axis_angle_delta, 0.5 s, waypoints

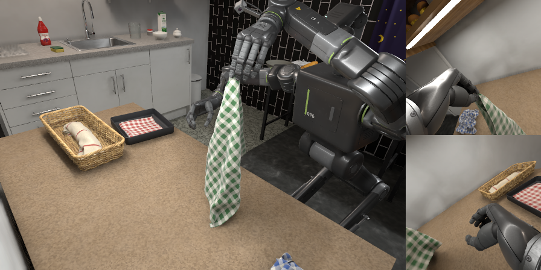R 515 -182 161, 45 77 -45, 87 -50 0, 29, tips 15 25 124, 21 69 126, 4 69 125, -12 70 121, -28 72 109. L 553 63 423, 40 8 -91, -75 -54 -38, 0, tips 14 -40 125, 21 -51 126, 4 -47 125, -12 -47 121, -28 -49 109. Base. Camera 914 572 603, -42 -76 -50, -89 46 4

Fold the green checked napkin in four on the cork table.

right position: 0.0 0.0 0.0; rotation: -0.89 -0.39 0.24 0.2; thumb: 0.0 0.1 0.0; index: 0.0 0.0 0.0; middle: 0.0 0.0 0.0; ring: 0.0 0.0 0.0; little: 0.0 0.0 0.0
left position: -0.4 -0.4 0.5; rotation: -0.66 0.73 0.18 0.4; gripper: 0.0; thumb: 0.3 -2.2 -0.9; index: -0.1 1.3 -0.5; middle: 0.0 0.4 -0.2; ring: 0.0 -0.1 0.0; little: 0.0 -0.1 0.0
base: 0.0 0.0 0.0
